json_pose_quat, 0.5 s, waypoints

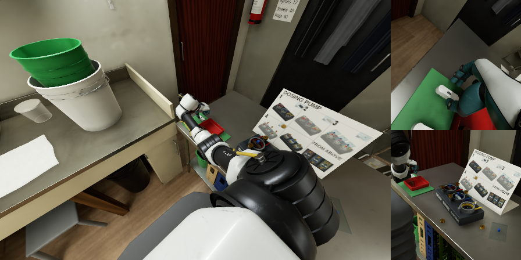R 526 -510 55, 0 -8 -100, 3 -100 8, 33, tips 15 23 124, 23 71 126, 7 70 125, -10 40 66, -21 40 59. Base. Head -40 50. Camera 52 -54 682, 49 -41 -77, -64 -77 0
{"arm": {"position": [0.526, -0.510, 0.055], "rotation": [0.040, 0.999, 0.014, 0.000], "gripper": 0.033, "thumb": [0.015, 0.023, 0.124], "index": [0.023, 0.071, 0.126], "middle": [0.007, 0.070, 0.125], "ring": [-0.010, 0.040, 0.066], "little": [-0.021, 0.040, 0.059]}, "base": [0.000, 0.000, 0.000], "head": [-0.698, 0.872]}

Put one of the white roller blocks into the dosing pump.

{"arm": {"position": [0.525, -0.510, 0.037], "rotation": [0.041, 0.999, 0.014, 0.000], "index": [0.023, 0.071, 0.125]}}
